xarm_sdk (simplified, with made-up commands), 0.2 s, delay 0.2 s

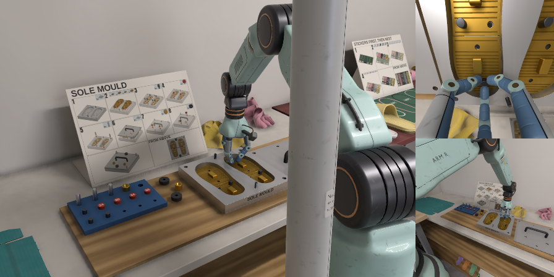R 550 -192 47, -1 -2 -100, 51 86 -3, 11, tips 0 -14 146, 11 6 146, -12 7 146. Base. Camera -297 527 657, 73 -53 -44, -58 -82 3
arm.set_servo_cartesian([550.3, -192.4, 47.4, -178.5, 0.1, 149.2])
arm.set_gripper_position(68)
arm.move_thumb(0.0, -14.3, 146.2)
arm.move_index(11.3, 6.3, 146.4)
arm.move_middle(-12.2, 6.5, 145.9)
base.move(0.0, 0.0, 0.0)

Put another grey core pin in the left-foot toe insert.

arm.set_servo_cartesian([550.1, -190.2, 62.7, -178.5, 0.1, 149.4])
arm.set_gripper_position(112)
arm.move_thumb(0.0, -18.2, 146.1)
arm.move_index(15.6, 9.1, 146.3)
arm.move_middle(-15.4, 8.3, 145.8)
base.move(-0.1, -0.2, 0.0)
